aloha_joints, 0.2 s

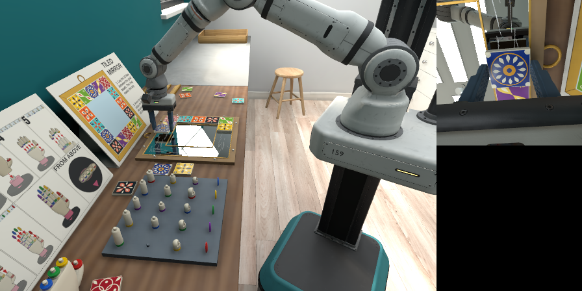R joints 75 59 73 0 48 -104, 229 -641 45, 0 1 -100, 48 -88 -1, 55. Torso joints 505. Base. Camera 822 42 502, -69 -50 -53, -57 82 -3
[1.314, 1.034, 1.268, 0.003, 0.845, -1.815, 0.50, 0.505, 0.000, 0.000, 0.000]

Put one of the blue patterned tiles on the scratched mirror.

[1.314, 1.051, 1.263, 0.003, 0.833, -1.815, 0.43, 0.505, 0.000, 0.000, -0.001]
